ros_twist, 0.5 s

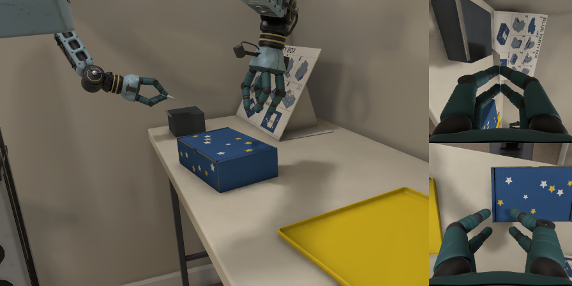R 500 -81 178, -29 -2 -96, -5 100 0, 30, tips 18 -23 131, 19 23 131, -19 23 131, -19 -23 131. L 396 380 157, 93 -9 -35, 35 -4 94, 0, tips 18 4 130, 19 -7 131, -19 -5 131, -19 6 131. Base. Camera 52 -902 389, 35 89 -30, 91 -39 -9

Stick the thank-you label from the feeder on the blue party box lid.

right_twist: {linear: {x: 0.000, y: 0.000, z: 0.000}, angular: {x: 0.00, y: 0.00, z: 0.00}}
right_gripper: {position: 0.031}
right_thumb: {thumb_x: 0.000, thumb_y: 0.000, thumb_z: 0.000}
right_index: {index_x: 0.000, index_y: 0.000, index_z: 0.000}
right_middle: {middle_x: 0.000, middle_y: 0.000, middle_z: 0.000}
right_ring: {ring_x: 0.000, ring_y: 0.000, ring_z: 0.000}
left_twist: {linear: {x: 0.011, y: -0.231, z: 0.033}, angular: {x: 0.00, y: 0.02, z: 0.11}}
left_gripper: {position: 0.000}
left_thumb: {thumb_x: 0.000, thumb_y: 0.000, thumb_z: 0.000}
left_index: {index_x: 0.000, index_y: 0.000, index_z: 0.000}
left_middle: {middle_x: 0.000, middle_y: 0.000, middle_z: 0.000}
left_ring: {ring_x: 0.000, ring_y: 0.000, ring_z: 0.000}
cmd_vel: {linear: {x: 0.000, y: 0.000}, angular: {z: 0.000}}
